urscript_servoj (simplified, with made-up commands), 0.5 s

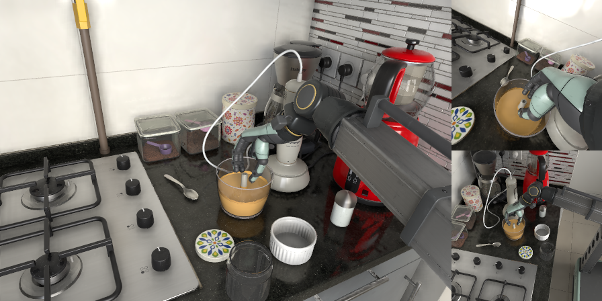R joints 99 96 127 150 25 -64 -17, 20 -765 93, 25 4 -97, 14 -99 0, 32, tips 15 23 124, 24 71 125, 6 70 125, -10 40 66. Torso joints 609. Camera 341 -259 493, -40 -77 -50, -90 44 4
servoj([1.7347, 1.6706, 0.127, 0.150, 0.4292, -1.1257, -0.2953])
rq_move(170)
set_thumb([0.015, 0.023, 0.124])
set_index([0.024, 0.071, 0.125])
set_middle([0.006, 0.070, 0.125])
set_ring([-0.010, 0.040, 0.066])
set_torso([0.609])

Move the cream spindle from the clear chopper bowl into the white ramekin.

servoj([1.7330, 1.6526, 0.127, 0.149, 0.4319, -1.1078, -0.3022])
rq_move(172)
set_thumb([0.015, 0.024, 0.124])
set_index([0.023, 0.070, 0.125])
set_middle([0.006, 0.069, 0.125])
